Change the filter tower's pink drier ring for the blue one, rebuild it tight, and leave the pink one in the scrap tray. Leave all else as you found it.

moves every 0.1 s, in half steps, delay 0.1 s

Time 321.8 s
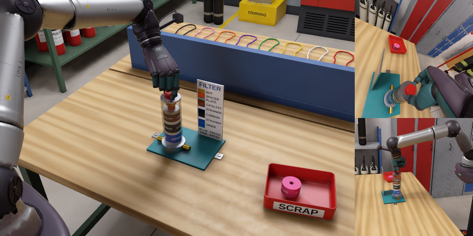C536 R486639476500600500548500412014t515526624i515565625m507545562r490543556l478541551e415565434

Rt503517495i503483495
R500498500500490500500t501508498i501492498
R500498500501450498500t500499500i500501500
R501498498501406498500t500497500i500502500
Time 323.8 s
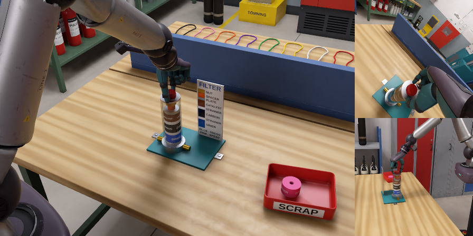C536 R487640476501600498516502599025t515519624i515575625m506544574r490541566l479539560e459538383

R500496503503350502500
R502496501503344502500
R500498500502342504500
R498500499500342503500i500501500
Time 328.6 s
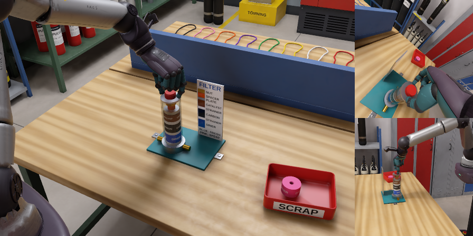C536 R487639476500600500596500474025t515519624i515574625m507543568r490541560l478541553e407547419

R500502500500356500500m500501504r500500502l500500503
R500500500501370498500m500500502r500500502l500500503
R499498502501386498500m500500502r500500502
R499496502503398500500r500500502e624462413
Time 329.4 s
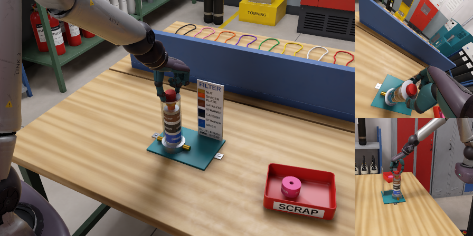C536 R487640476500600499556501583027t515518624i514576625m507543574r490541565l478539559e440533392

R500494503503452500500
Rt500511500
Rt500499500i500498500
Rt501504498i501491499m500500498r500500499l501500499
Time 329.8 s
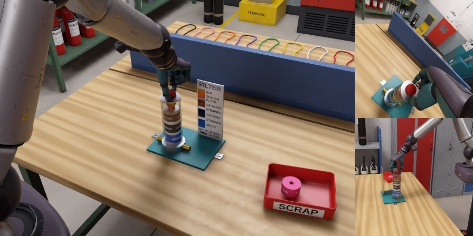C536 R487639476500600499532500595018t515526625i515576625m507543574r490540566l478539559e450534387

Rt501506498i501491499m500500497r500500497l501500498
Rt501510498i501490499m500500497l501500497
Rt501511498i500492499m500500497r500500497
Rt501513497i500491498m500500497r500500497l500501498
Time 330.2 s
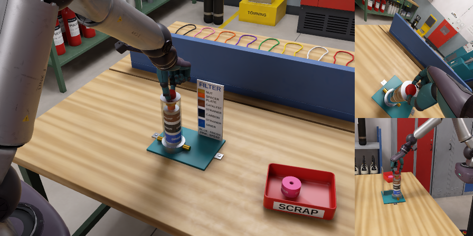C536 R487639476500600500532500595015t515526624i516568625m507544570r490540562l479539556e450534386

Rt501515496i501489497m500500497l500501498
Rt502516496i502488497m500500497r500501498
Rt502517496i502487497r500501498l500501498
Rt502518495i502486496m500501498
Rt502519495i502485496m500501498r499501498
Rt502520494i502484495l500500499
R499500502500512500500
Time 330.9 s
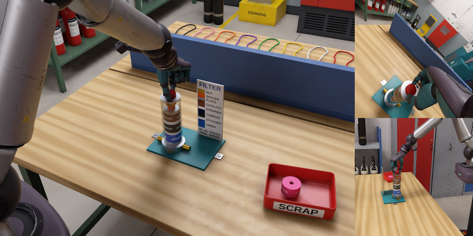C536 R487639476500600500532500595014t515527624i516567625m507545565r490541558l478541553e450534386

R500500500500534500500t502522493i502482494m500500499r500501498l500500499
R498500499500556500500
R497500500500572500500e380490567
R497500500500578500500t504523492i502482494m500500498r500501499l500501499
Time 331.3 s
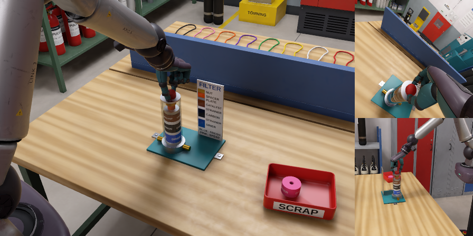C536 R487640476500600500552501585013t514528624i516567625m507545564r490542557l478541552e439533393

R497498500501580498500
R499498502501580498500e372522574
R498498503500582497500
R498498503500582497500
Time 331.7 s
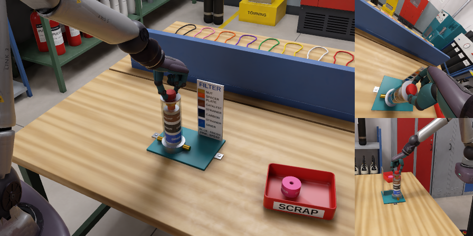C536 R487640476499600500582501557013t512528624i517567625m507545563r490543556l478542551e420535404

R499498502500582497500
R499496502500582497500t508522493
R500496500498582499500
R500496500498582499500
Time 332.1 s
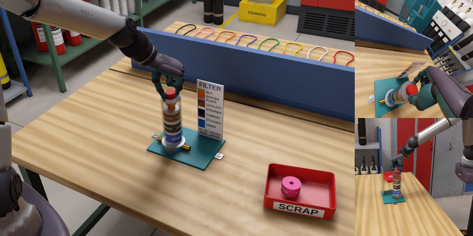C536 R486640476500600500599500517013t511528624i517567625m507545563r490543556l478542551e407542414

R500498500500582500500t510522493
R500498500500582500500
R500498500500582500500
R501498498500572500500t511523493
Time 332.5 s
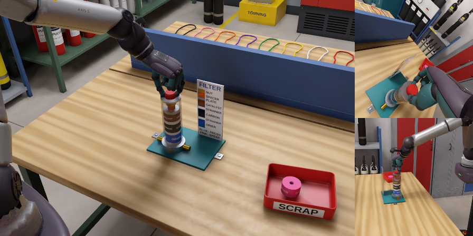C536 R486640477500600501597500475013t512528624i517567625m507545563r490543556l478542551e402551423

R501496498500556500500
R501496498500542500500
R501496498499534502500
R500498497499530502500t512523492
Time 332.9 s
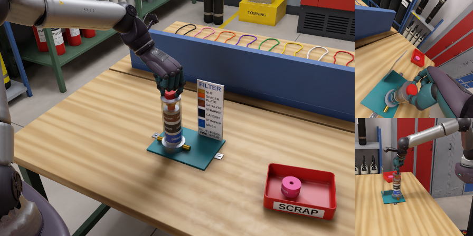C536 R486640477500600501587500450013t511528624i517567625m507545563r490543556l478542551e403557428

R500498497499528502500
R500498497500528500500
R500498497500528500500
R500496497500528500500
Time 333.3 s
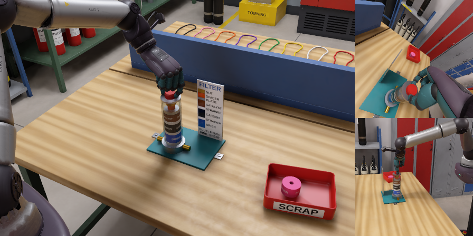C536 R486640477500600500579500438013t512528624i518567625m507545563r490543556l478542551e405560430

R501496498500528500500t513523492i500482494
R501498498500528500500
R500498497500528500500
R498500499500496500500t514523492
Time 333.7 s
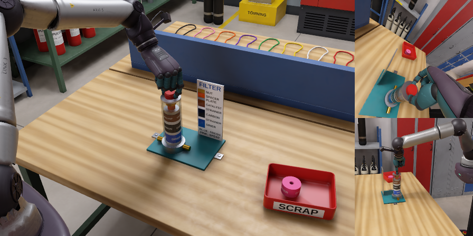C536 R487640477501600500569500428013t512528624i517567625m507545563r490543556l478542551e407563432

hold
hold
hold
hold
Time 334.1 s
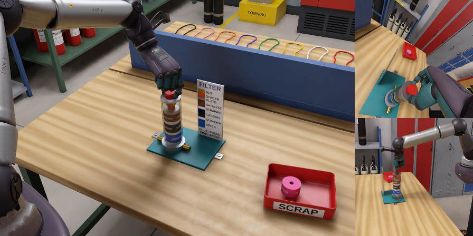C536 R486640477501600500573500432013t513528624i516567625m507545563r490543556l478542551e406562431

R501498498500522500500
R502496497500544500500
R502496497500562500500
R502496497500568500500
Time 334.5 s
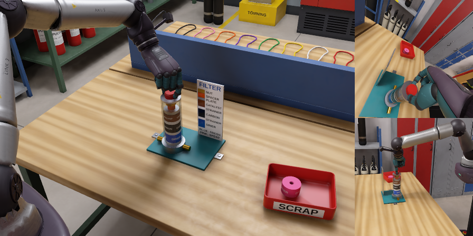C536 R487640477501600500562500421013t512528624i517567625m507545563r490543556l478542551e409565434

R501496496500558500500
R501496496500546500500
R501496496500536500500
R498498499500492500500
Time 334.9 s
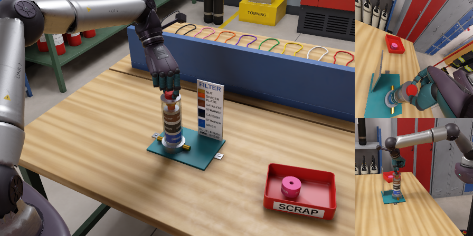C536 R487640476501600500539499408013t509528624i517567625m507545563r490543556l478542551e415570436

hold
Rt516524492i502484495
hold
R506498502
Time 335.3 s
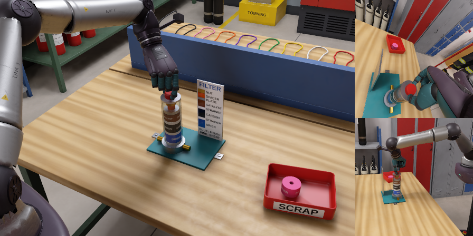C536 R486640476501600500546499411013t513529624i516567624m507545563r490543556l478542551e413568436

Rt509514496i501489497
Rt501502500i500498500
R507496500t500498500i500501500
Rt501496500i500503500
R504488501t502490500i500508500m500500502r500499501l500499501
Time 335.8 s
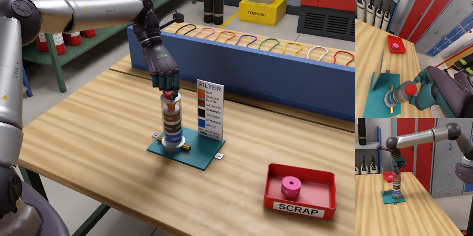C536 R486639476501600500546499411016t511526624i515569625m507545563r490543556l478542551e413568436

R502472501t503490500i500509500m500499506r500498504l500500503
R500458497500496500500t503489500i500510501r500499503l501498505
R500454493500484500500t502483500i500519501m500500506r500498504l502497504
R503454485500466500500t501477500i500521500m500500506r500499505l501498503
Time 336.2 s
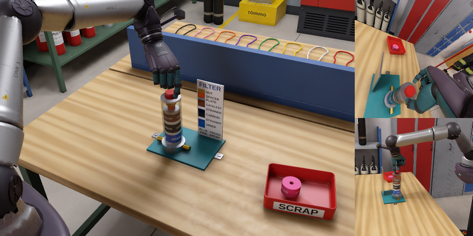C536 R487635476501600500547499412034t515514624i515581626m507544568r490541560l478540555e413566434

R506456477500440500500i500517499l501499503
R506456470500418500500r500501503l500500502
R508458467500400500500m499500501r500500502l500500502
R508458464500390500500r500500502
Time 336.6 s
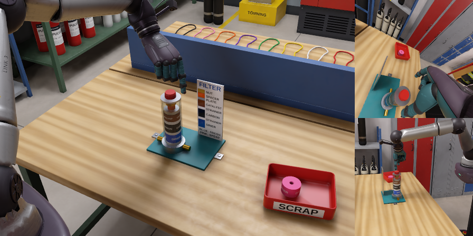C536 R488628473501600501572500430065t515493624i515601625m507544573r490540564l479539558e406554426

R510462465500384500500m500500501
R508462467500382500500
R507464469500382497500
R506464470500382497500
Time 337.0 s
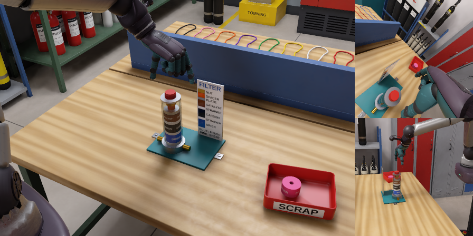C536 R489622468500600501599501484065t515492624i515601625m506543574r490540566l479539559e405537407

R506466470501382498500
R506466470501384498500
R508464471501394498500
R508462474501402498500
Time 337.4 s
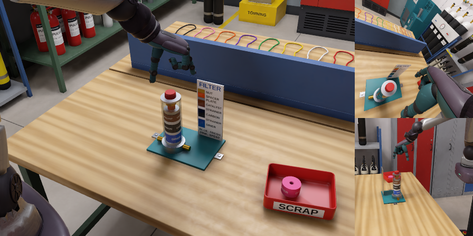C536 R490617463499600500589501545065t515492624i515601625m506544574r490540566l479539559e416526387

R508462474501408498500
R509462472501410498500
R509462472502414497500
R509464477502424497500
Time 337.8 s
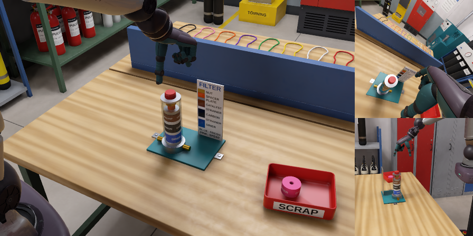C536 R491612459499600500557501582065t515492624i515601625m506544574r490540566l479539559e424524375

R507470480501440498500
R504480488501462498500
hold
hold
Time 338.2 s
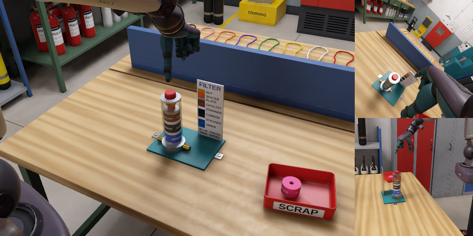C536 R492608456500600500530499595065t515492624i515601625m506544574r490540566l479539559e427524373

R500500500
hold
hold
hold
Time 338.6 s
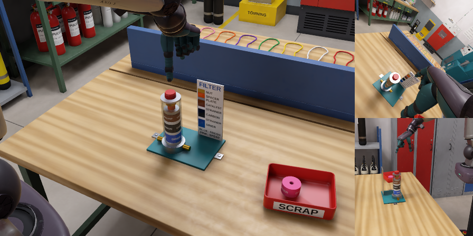C536 R493607456501600501528499596065t515492624i515601625m506544574r490540566l479539559e427524373

hold
hold
hold
hold
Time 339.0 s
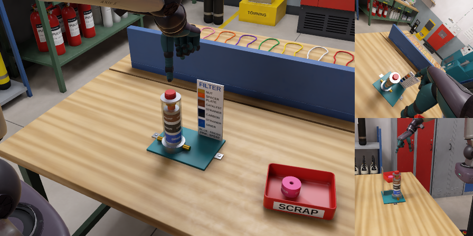C536 R493607456500600501528499596065t515492624i515601625m506544574r490540566l479539559e428524373

hold
hold
hold
hold
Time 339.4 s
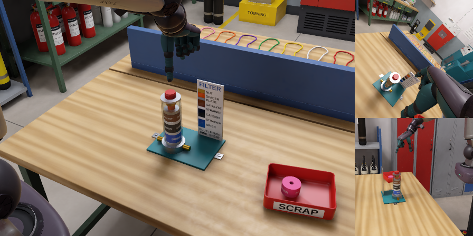C536 R493607456500600501528499596065t515492624i515601625m506544574r490540566l479539559e428524373

done
